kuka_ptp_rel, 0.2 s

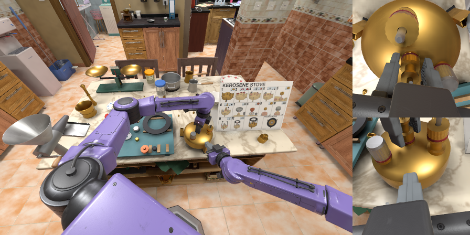R joints 83 28 62 110 -14 38 -96, 489 70 94, 56 66 -50, 77 -64 1, 0. L joints 75 34 97 83 -69 -105 -5, 556 150 105, 0 0 -100, -100 -5 0, 36. Torso joints 767. Base. Head 31 49. Camera 114 39 701, 56 34 -75, 51 -86 0

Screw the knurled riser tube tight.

L: PTP_REL {A1 1.60, A2 0.11, A3 -2.25, A4 0.12, A5 0.42, A6 1.67, A7 21.76}
